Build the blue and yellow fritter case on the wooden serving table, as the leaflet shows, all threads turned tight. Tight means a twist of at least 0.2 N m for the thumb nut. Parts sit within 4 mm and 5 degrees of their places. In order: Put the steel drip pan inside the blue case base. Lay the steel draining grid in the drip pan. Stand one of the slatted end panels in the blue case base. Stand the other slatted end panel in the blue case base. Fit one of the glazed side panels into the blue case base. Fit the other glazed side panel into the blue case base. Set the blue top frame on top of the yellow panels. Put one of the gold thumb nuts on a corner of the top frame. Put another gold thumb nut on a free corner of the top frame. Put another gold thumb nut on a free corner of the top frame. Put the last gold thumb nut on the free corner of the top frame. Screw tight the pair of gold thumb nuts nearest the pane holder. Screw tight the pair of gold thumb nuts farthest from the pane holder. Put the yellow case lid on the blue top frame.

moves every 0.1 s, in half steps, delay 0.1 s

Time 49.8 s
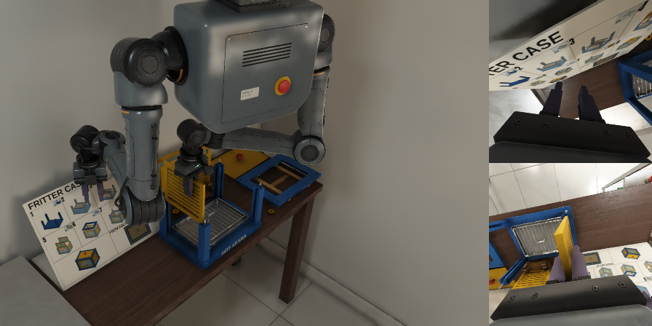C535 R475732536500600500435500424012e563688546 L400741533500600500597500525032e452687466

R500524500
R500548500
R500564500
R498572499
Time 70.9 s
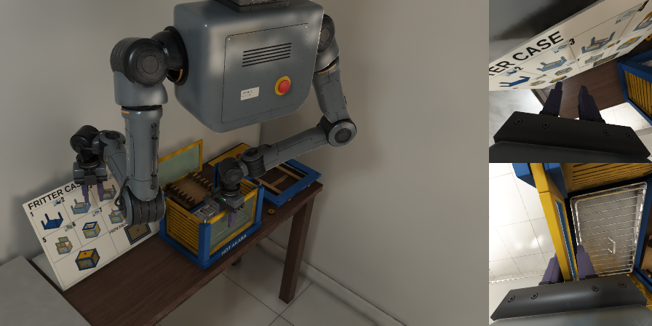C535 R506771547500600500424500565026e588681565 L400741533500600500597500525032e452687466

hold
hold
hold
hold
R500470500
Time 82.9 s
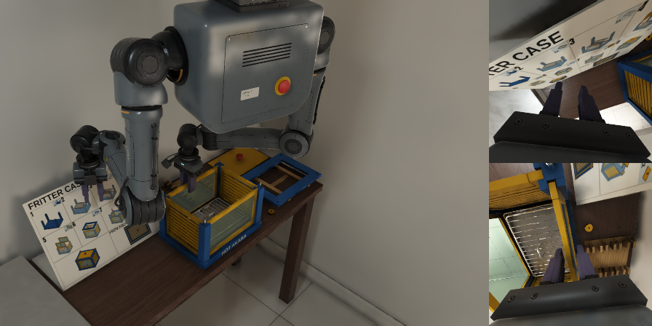C535 R469758578500600500424500565026e556689557 L400741533500600500597500525032e452687466

R502432501
R502464501
hold
hold
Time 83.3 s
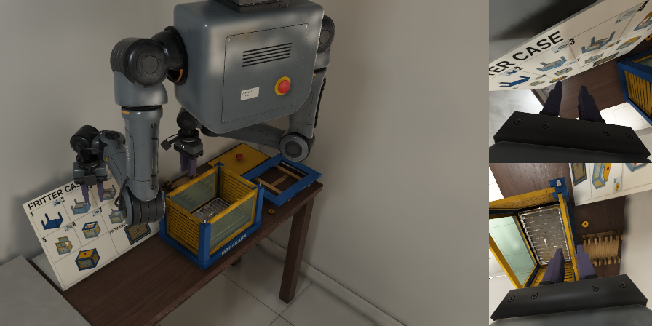C535 R469742578500600500424500565026e555689552 L400741533500600500597500525032e452687466

hold
R526500519500506500500
R554498539500518500500
R580498556500536500500
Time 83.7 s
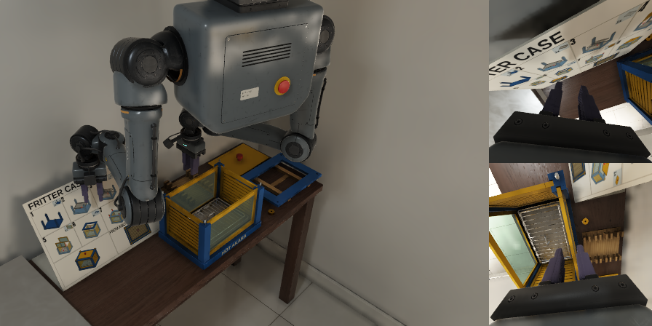C535 R473742581500600500427500568026e557689551 L400741533500600500597500525032e452687466

R594498568500552500500e543492462
R602500575500558500500e534490457
R602500575500560500500e523490459
R602498575502562499500e510490463
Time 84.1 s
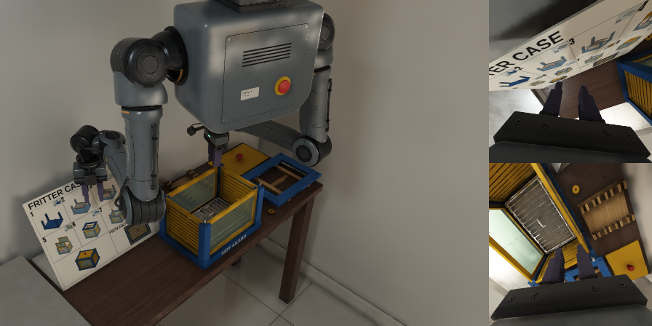C535 R494742597500600499458500591026e566687543 L400741533500600500597500525032e452687466

R602498575502560499500e496494468
R602498575500558500500e483498477
R597498571500556500500e474502489
R580498558501540498500e475502500
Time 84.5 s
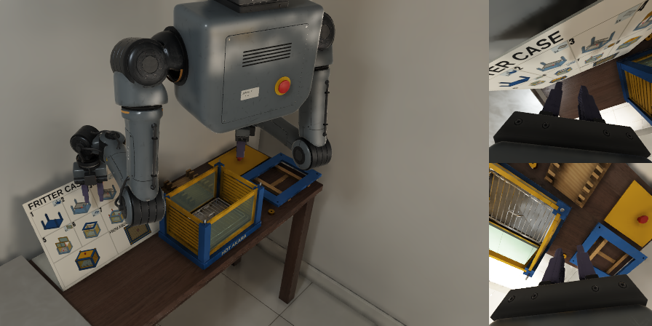C535 R517742613499600499503501600026e564686535 L400741533500600500597500525032e452687466

R557498542501522498500
R529500524
hold
hold
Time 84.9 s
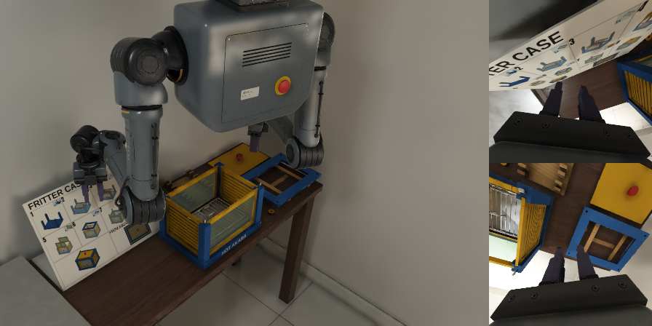C535 R528741620500600500518500598026e559686535 L400741533500600500597500525032e452686466

hold
B499501500
B493506500
B481515499
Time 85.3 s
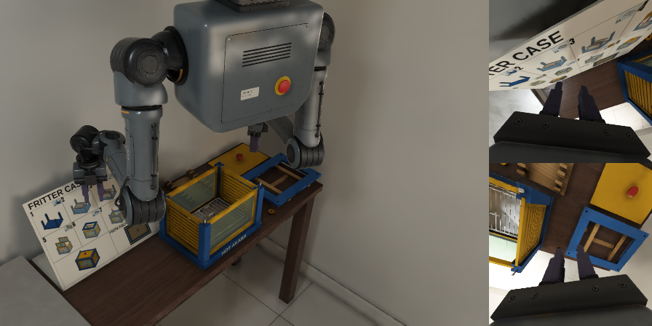C535 R528741620500600500518500598026e559686535 L400741533500600500597500525032e452687466

R500502494 B469523499
B464528499
B465527499
B473521499
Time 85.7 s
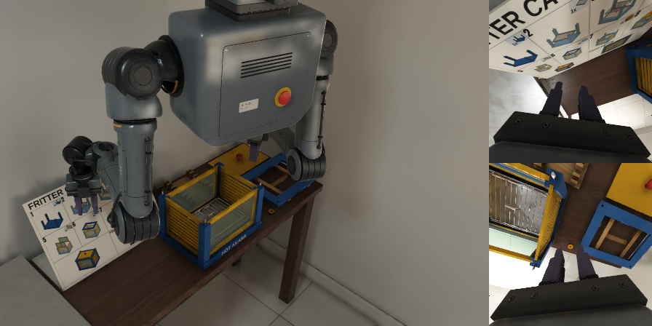C535 R527742603500600500518500598026e559686520 L399741516500600500597500524032e451686452

B486511499
hold
hold
hold
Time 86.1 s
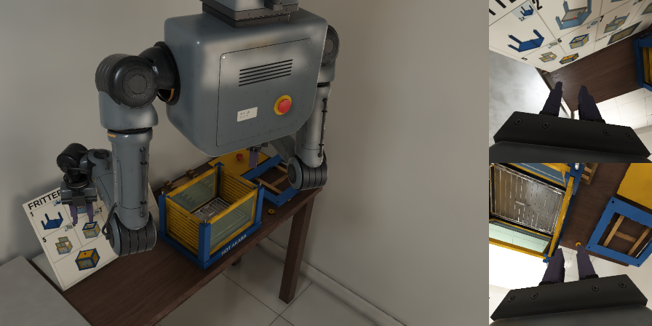C535 R527741596500600500519500598026e558686510 L399741509500600500597500524032e451687442

hold
hold
R501504502500500500509
R506522516500506500500
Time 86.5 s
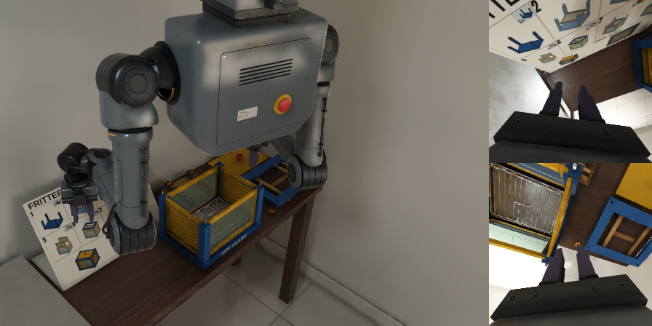C535 R527742596500600500518500598026e558686511 L399741510500600500597500524032e451687443

R512544532500512500526
R518566550500524500500
R524582560500534500515
R525588564502538501500
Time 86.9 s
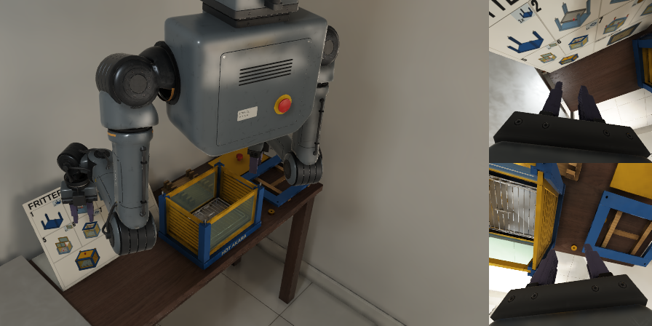C535 R530753604500600499532501595059e556688517 L399741509500600500597500524032e451687443

R525590564502540501500
R525590564502540499500
R523586562502538499500
R520568551502526501500e488496571
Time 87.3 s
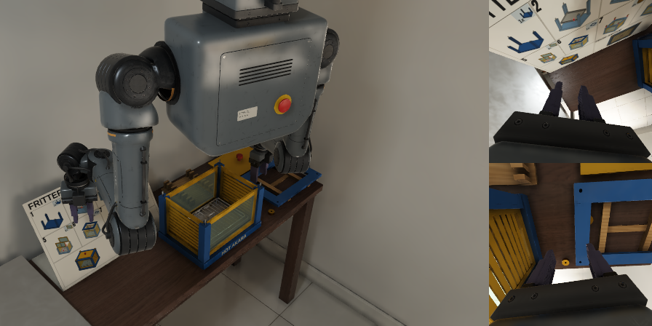C535 R535774619500600500559500581060e550689532 L399741509500600500597500524032e451686442

R515548537500514500500
R510524519
R500506506502502501500
hold
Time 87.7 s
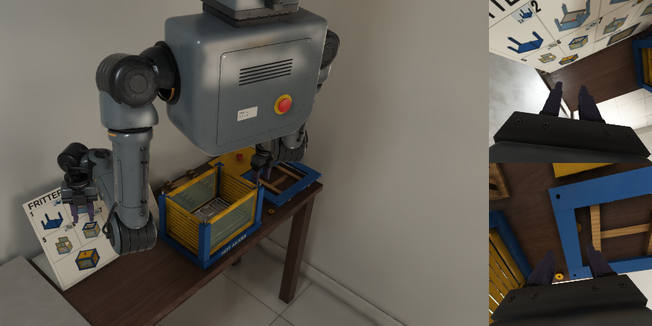C535 R538782625500600500566500575060e548688545 L399741510500600500597500524032e451686442

hold
R500500500
hold
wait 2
R500520500
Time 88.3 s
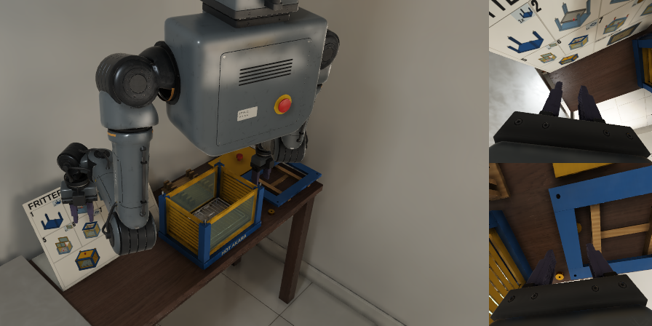C535 R538783625500600500567500575060e548688544 L399741509500600500597500524032e451686443

R500540500
R500546500
R500546500501500498500
R500540500
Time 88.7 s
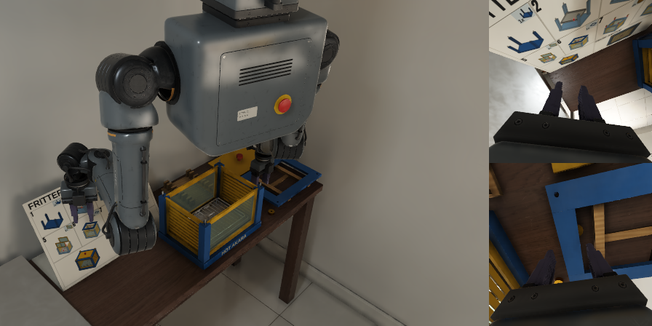C535 R538790625500600500567500575060e547687548 L399741509500600500597500524032e451686442

R500530500500500500474
R502518501
R502510501
hold
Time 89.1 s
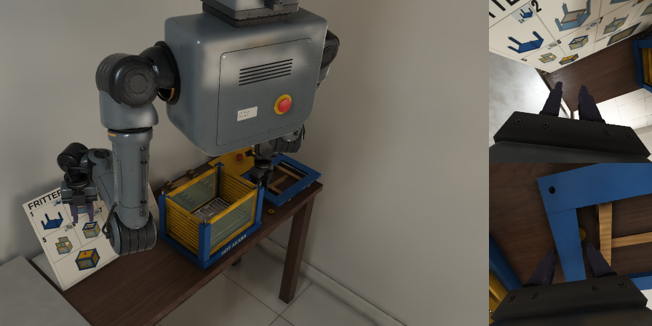C535 R538797625500600500567500575060e546685554 L399741509500600500597500524032e451686442

hold
hold
hold
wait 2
R500476500500500500490
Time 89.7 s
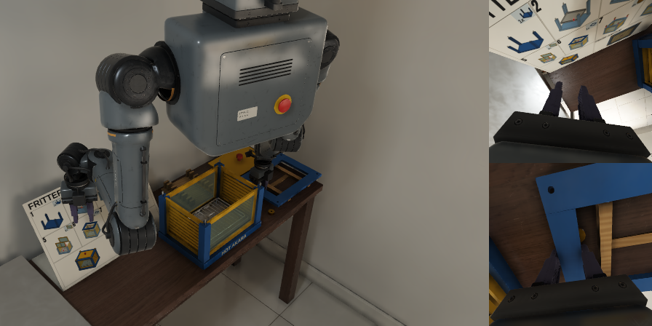C535 R538797625500600500567500575040e546685555 L399741509500600500597500524032e451686443

R498446499
R499422502
R498406499e513510443
R497398497e518508447
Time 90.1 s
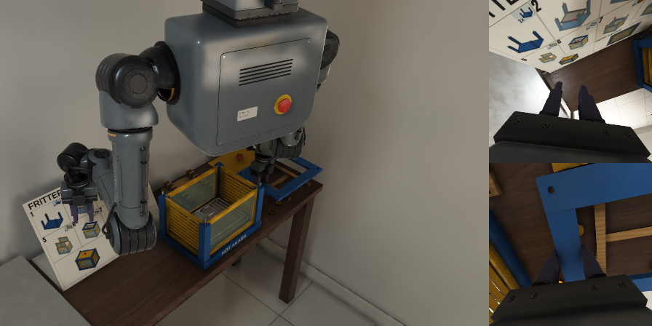C535 R538787625500600500567501575040e546687546 L399741509500600500597500524032e450687443

R492398492
R482402481
R475406471
R465416460
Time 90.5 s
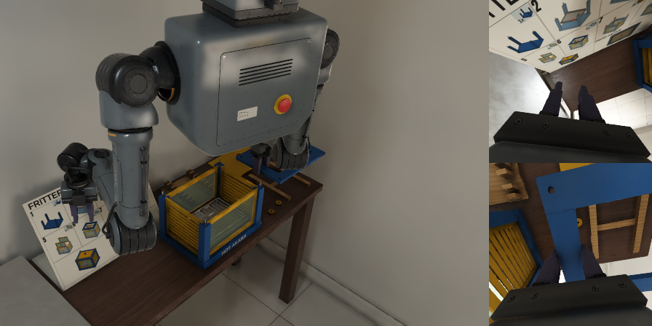C535 R536764622500600500567500574040e549689535 L399741509500600500597500524032e451686443

R457426450
R448442439
R443458432501498498500
R439472426
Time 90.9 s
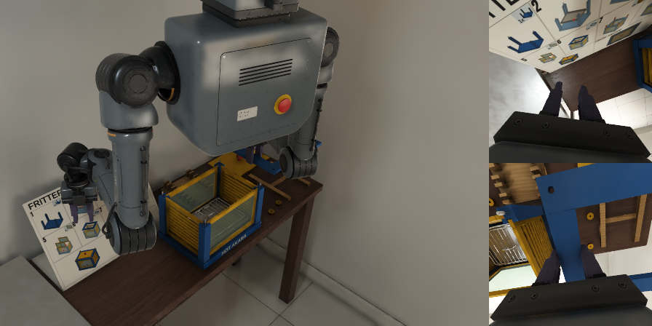C535 R526748611500600500567500574040e555689525 L399741509500600500597500524032e451686443

R437482424500498500500
R434492421
R436498421
R436500421e539496516
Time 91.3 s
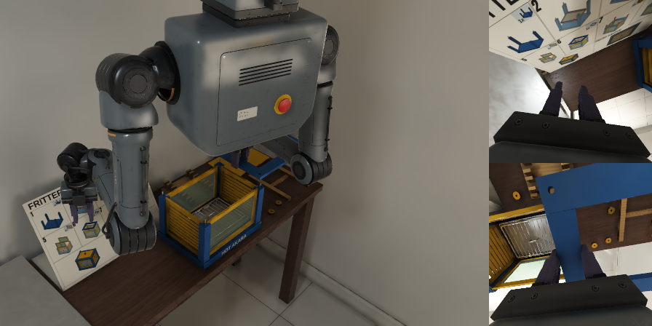C535 R512743594500600500566500575040e563687520 L399741509500600500597500524032e450686443

R436500421e532498535
R435500423e522500549
R437500426e508502558
R448502437501498498500e496502555
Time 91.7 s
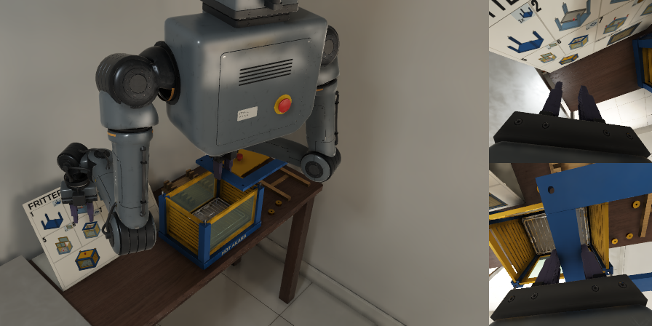C535 R498743576500600500566501575040e570687526 L399741509500600500597500524032e450686442

R463502453e488502545
R479500476e491502529
hold
hold
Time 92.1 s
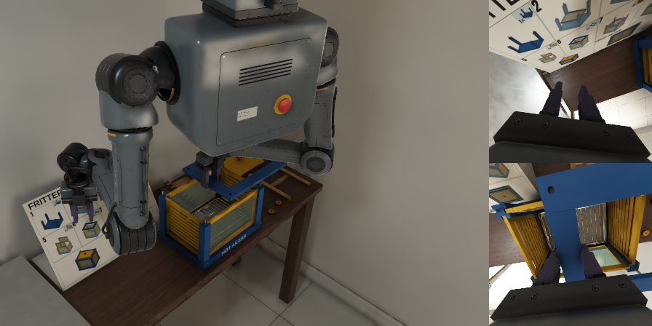C535 R489743565500600499566501575040e568687534 L399741509500600500597500524032e450686442

hold
hold
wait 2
R499500502503500497500
hold
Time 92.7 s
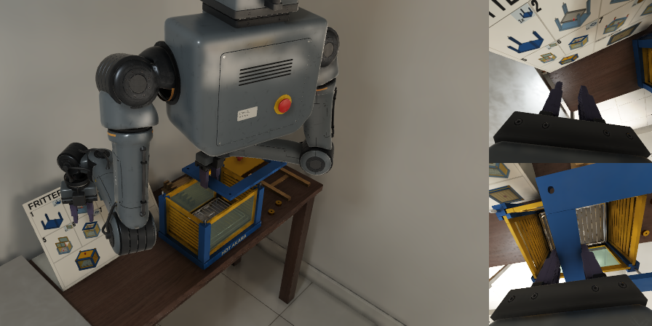C535 R489743565500600499566501575040e568687534 L399741509500600500597500524032e450687442

hold
hold
hold
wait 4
R486500482
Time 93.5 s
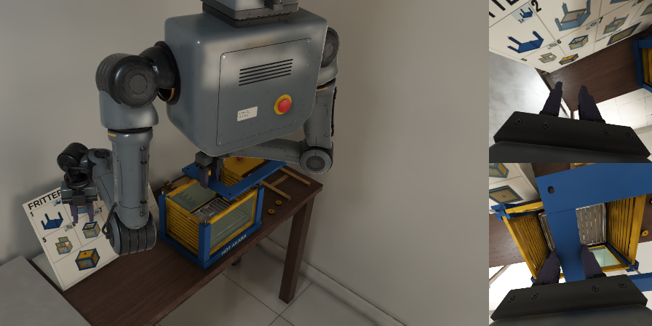C535 R489743565501600500566500575040e568687535 L399741509500600500597500524032e450687442

R470500463502498501500e482502522
R457500450e468504535
R452500440e453504539
R449502435e443504535
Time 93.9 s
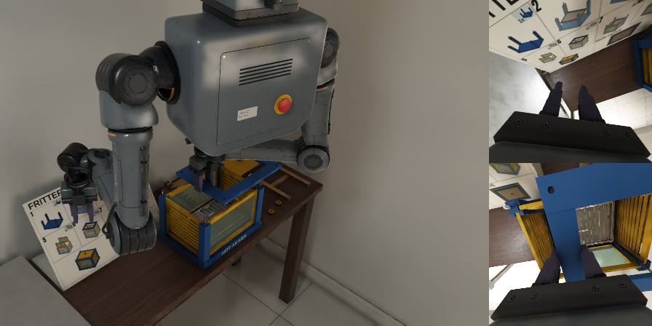C535 R483744558500600500565500576040e564688538 L399741509500600500597500524032e451686443

R450502437e445504521
R457502450e452502508
R470502465e465502499
R484508481e483504487
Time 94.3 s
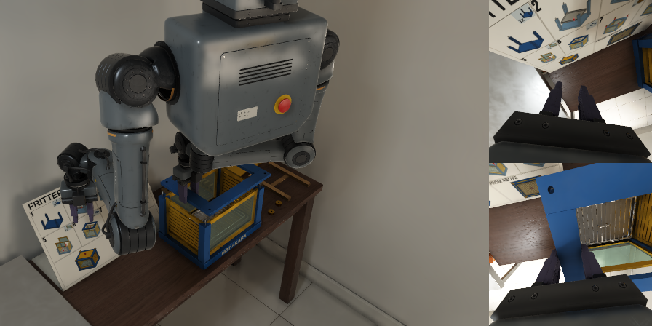C535 R472744544500600500565500576040e553688542 L399741509500600500597500524032e451686443

R495518495e491506477
R500522500e495504472
R500520500502500499500e494504476
R500516500e494504484
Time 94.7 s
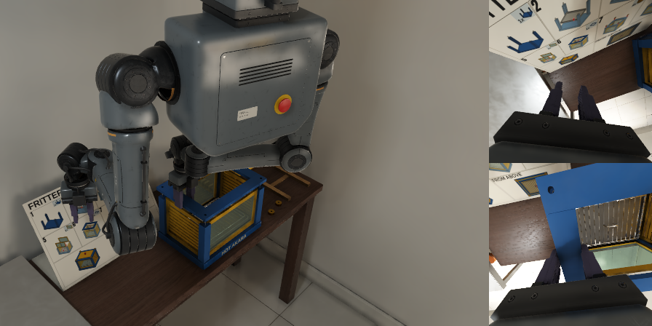C535 R470748542500600499565500576040e551689536 L399741509500600500597500524032e451686443

R501512502e493504486
R500506500e494504492
Re497502503
hold
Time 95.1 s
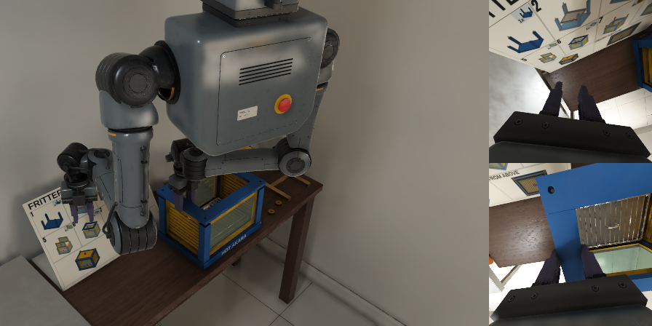C535 R470751542500600500565500576040e550689532 L399741509500600500597500524032e451686443

hold
R501502502
R501504502
R499512502
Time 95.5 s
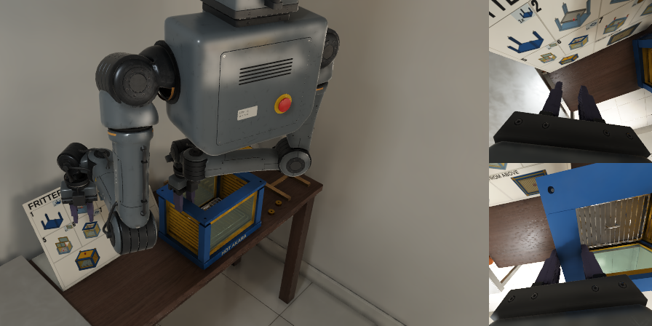C535 R470751542500600500565500576040e550688532 L399741509500600500597500524032e451686443

R498522501500500500520
R499518502
R500506500
hold
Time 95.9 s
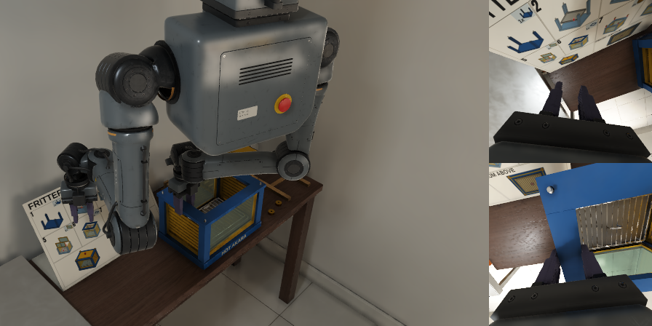C535 R470754542500600500565500576041e549688526 L399741509500600500597500524032e451686443

R500502500
hold
hold
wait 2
R500476500e498504541
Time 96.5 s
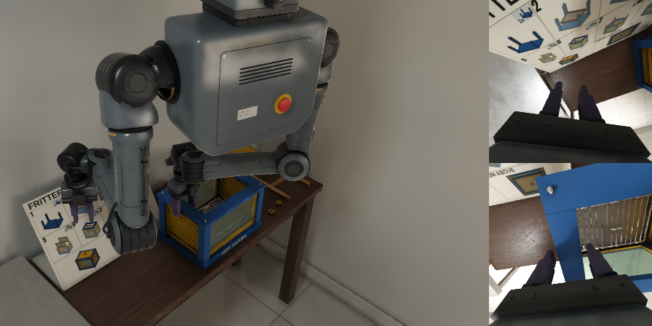C535 R470755542500600500565500576060e549688526 L399741509500600500597500524032e451686443

R500452500e497504584
R499446502e500496595
R502452501e503492577
R502472499
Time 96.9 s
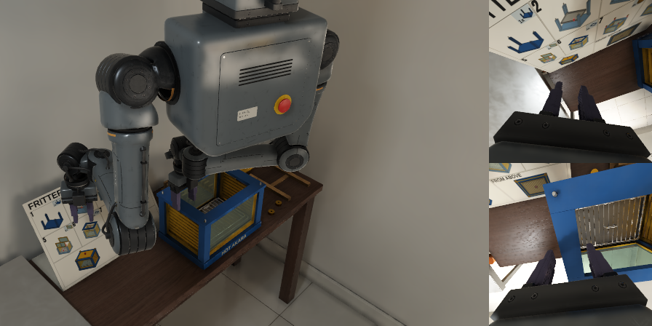C535 R470746542500600500565500576060e549688540 L399741510500600500597500524032e450687442

hold
hold
hold
B499499500
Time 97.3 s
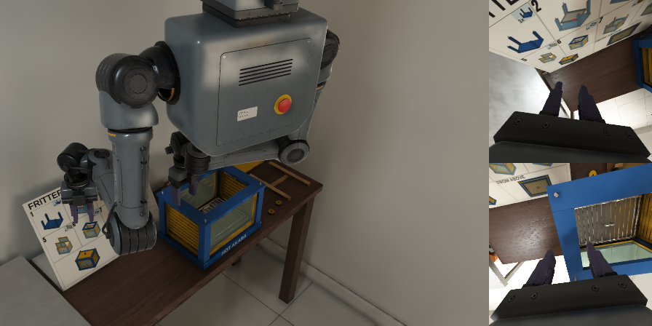C535 R470743542500600500565500576060e549688546 L399741509500600500597500524032e451686443

B492498500
B479494500
B464490499
B453488499
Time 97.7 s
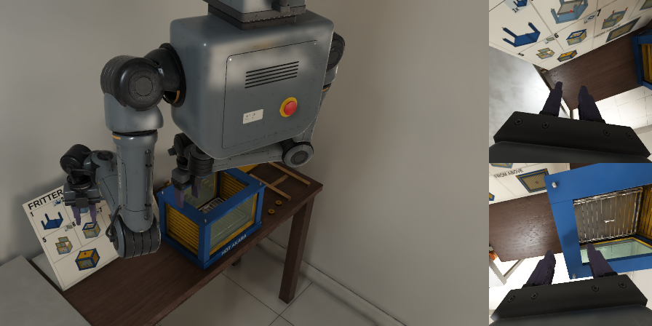C535 R474743538500600500565500576060e553688543 L403741506500600500597500524032e454686440

B448487499
B449486499
B454487499
B464491499
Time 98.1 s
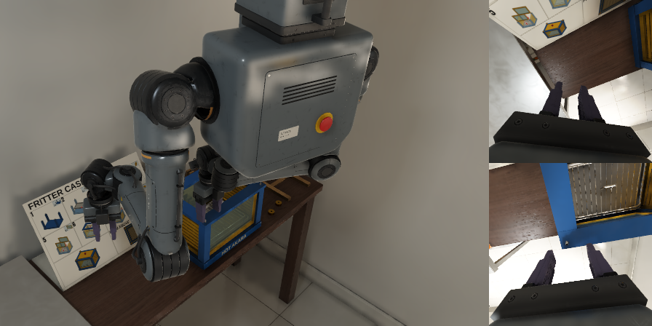C535 R493743522500600500565500576060e570688528 L421741490500600500597500524032e471686425

B479495500
hold
hold
hold
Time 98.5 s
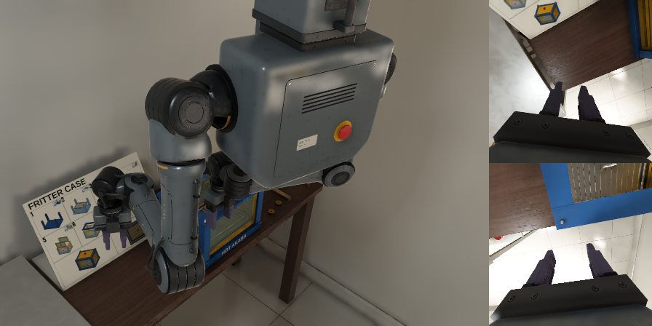C535 R499743517500600500565500576060e578688520 L427741485500600500597500524032e479686418

R500500498
hold
hold
R518500527500498500497
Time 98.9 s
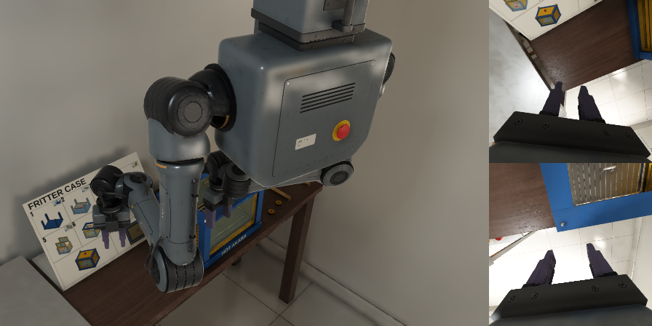C535 R498743518500600500565500576060e578688521 L427741485500600500597500524032e479686418

R537500557500496500500
R555500584500488500500
R564500599500480500500
R570500607500478500492
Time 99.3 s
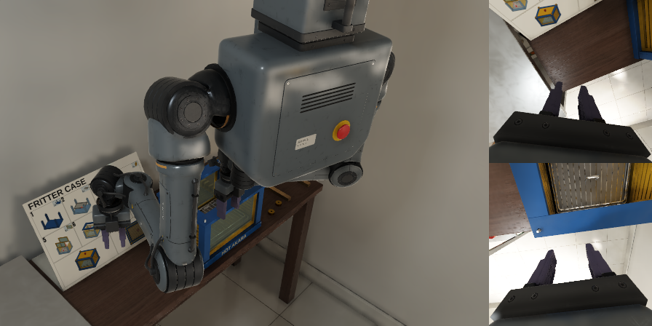C535 R508743531500600499560500580057e585687521 L427741485500600500597500524032e479686418

R569502609502476500488
R567502608502474500500
R568500606500474498497
R569500609500476498500
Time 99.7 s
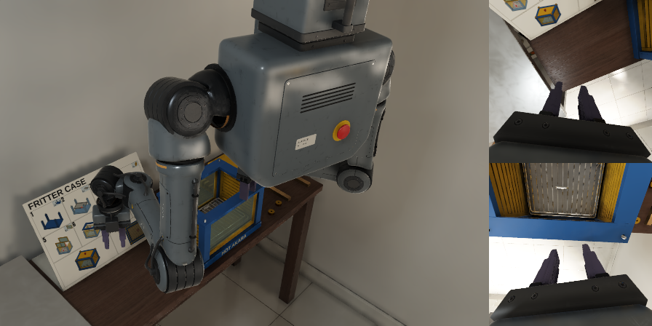C535 R523743555500600499544501590042e593687514 L427741485500600500597500524032e479686418

R569500609502476500500
R568504606502474500500
R566512606502474500500
R561536600502474500500
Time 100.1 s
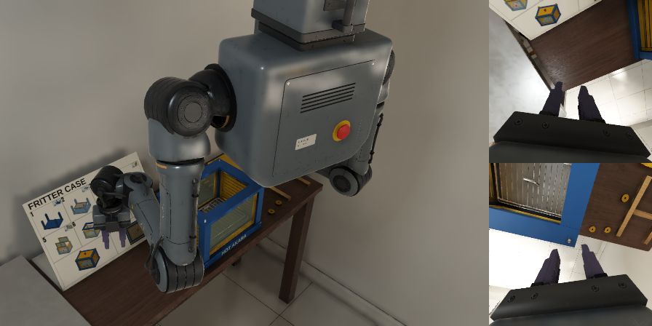C535 R539744579500600500525500597042e589688512 L427741485500600500597500524032e479686418

R552564586500474498500
R535594558500476498500
R518614534502476499500
R503626511502476500500
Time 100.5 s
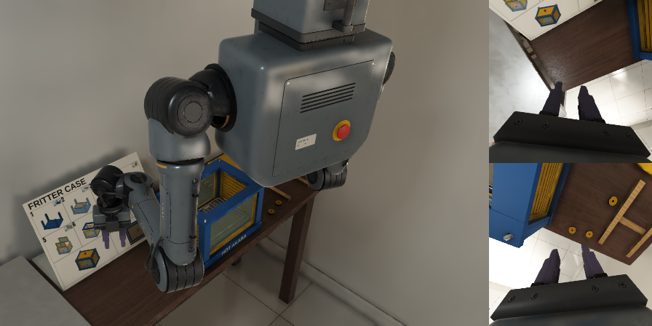C535 R550760596500600499507501600042e572688514 L427741485500600500597500524032e479686418

R497622503502478500500
R492598500502486500500
R492570500502494500500
R496536501
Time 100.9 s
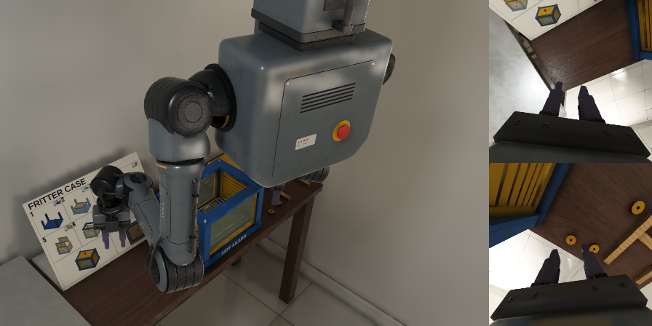C535 R550784596500600499493501600042e561686519 L427741485500600500597500524032e479686418

R498510501
R498500500502500500500
hold
hold
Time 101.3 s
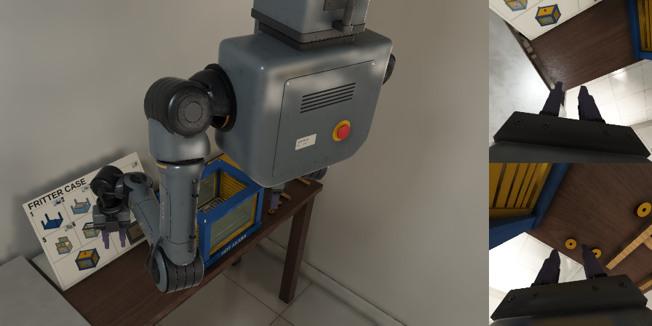C535 R550787596500600500493500600042e561685521 L427741485500600500597500524032e479686418

hold
R498528501
R498554501
R497552503
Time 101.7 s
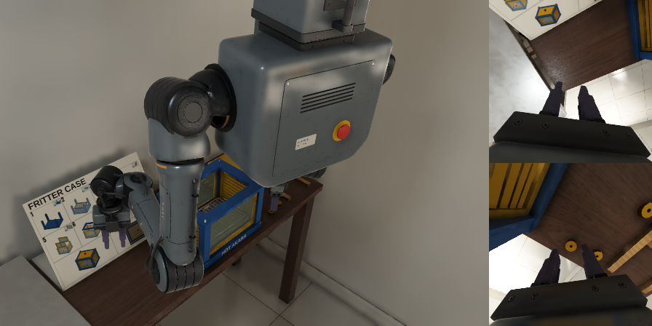C535 R549792596500600500493500600042e560685523 L427741485500600500597500524032e479686418

R498542501500500500474
R500526500
R500512498
hold
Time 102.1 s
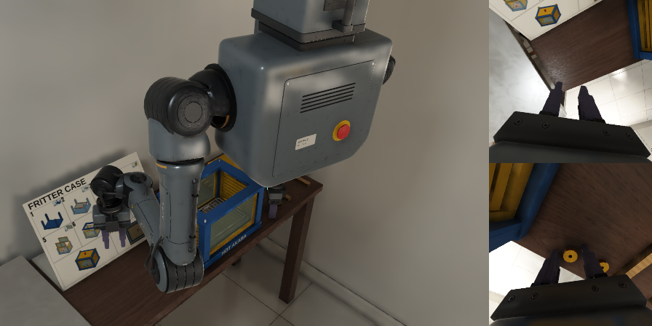C535 R549799596500600500493500600042e561682532 L427741485500600500597500524032e479686418

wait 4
R500500500500500500490
hold
hold
R500476502
